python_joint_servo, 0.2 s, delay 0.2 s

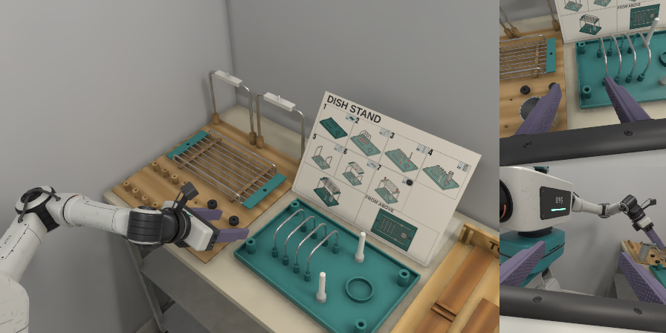R joints 28 54 -3 92 -31 106 -63, 340 -246 247, -34 94 -7, 94 34 -2, 128. L joints 75 56 -65 121 -138 89 70, 574 276 162, 74 15 -65, 21 -98 1, 76. Torso joints 292. Base. Camera 261 -365 990, 38 63 -68, 83 -56 -7
right.servo_j([0.486, 0.940, -0.059, 1.607, -0.538, 1.849, -1.091])
right.gripper.move(0.128)
left.servo_j([1.308, 0.975, -1.138, 2.112, -2.406, 1.545, 1.215])
left.gripper.move(0.076)
torso.move(0.292)
base.move(0.000, 0.000, 0.000)

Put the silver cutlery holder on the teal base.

right.servo_j([0.486, 0.940, -0.060, 1.606, -0.539, 1.850, -1.092])
left.servo_j([1.205, 1.229, -1.105, 2.200, -2.403, 1.449, 1.245])
